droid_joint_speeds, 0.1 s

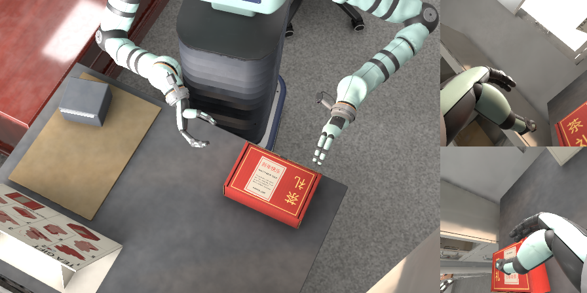R joints 34 23 -36 117 35 -55 150, 488 49 1003, 21 98 4, 83 -16 -53, 44, tips 13 11 104, 17 68 106, 4 68 105. L joints -7 73 -3 128 -17 -28 99, 483 341 1001, 75 -14 -64, -63 11 -77, 66, tips 13 0 104, 18 -78 105, 4 -79 105. Torso joints 246. Base. Camera 1148 255 2420, -40 -11 -91, -25 97 0

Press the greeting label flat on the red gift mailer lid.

[0.00, 0.01, 0.00, -0.01, 0.01, 0.01, 0.00, 0.45, 0.000, 0.000, 0.000, 0.000, 0.000, 0.000, 0.000, 0.000, 0.000, -0.03, 0.02, 0.06, -0.04, 0.00, 0.07, 0.00, 0.17, 0.000, 0.000, 0.000, 0.000, 0.000, 0.000, 0.000, 0.000, 0.000, 0.000, 0.000, 0.000, 0.00]
